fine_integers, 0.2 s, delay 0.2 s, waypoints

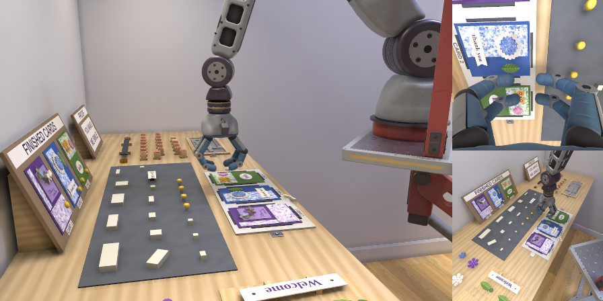R 656 195 56, -1 -1 -100, 73 68 -1, 31, tips 18 -27 131, 18 20 131, -18 20 131, -18 -20 131. Base. Camera 142 1018 351, 50 -83 -24, -86 -52 0
65602,19492,5557,-12546,-28737,142,3087,1838,-2667,13077,1842,2021,13058,-1842,1954,13065,-1842,-2038,13071,0,0,0

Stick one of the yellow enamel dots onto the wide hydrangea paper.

65592,25323,5557,-12449,-28766,49,2410,1838,-2167,13029,1842,1654,12983,-1842,1620,12990,-1842,-1658,12995,-27,33,-4
